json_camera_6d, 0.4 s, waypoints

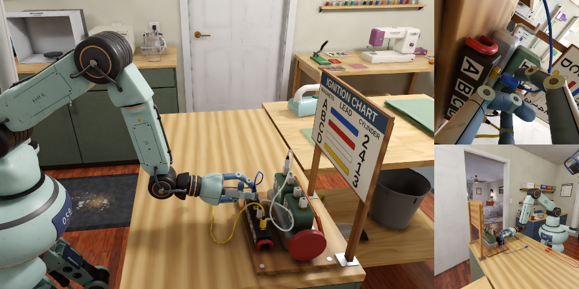R 96 141 897, 97 16 17, 22 -85 -48, 31, tips 0 28 103, 19 11 146, -19 10 146. Base. Camera 1514, -1 -87 -50
{"arm": {"position": [0.096, 0.141, 0.897], "rotation": [-0.064, -0.506, 0.860, 0.223, -0.847, -0.482], "gripper": 0.031, "thumb": [0.000, 0.028, 0.103], "index": [0.019, 0.011, 0.146], "middle": [-0.019, 0.010, 0.146]}, "base": [0.000, 0.000, 0.000]}

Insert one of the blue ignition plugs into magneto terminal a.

{"arm": {"position": [0.094, 0.120, 0.887], "rotation": [-0.072, -0.492, 0.867, 0.480, -0.780, -0.403], "gripper": 0.031, "thumb": [0.000, 0.028, 0.103], "index": [0.018, 0.011, 0.146], "middle": [-0.019, 0.010, 0.147]}, "base": [0.000, 0.000, 0.000]}
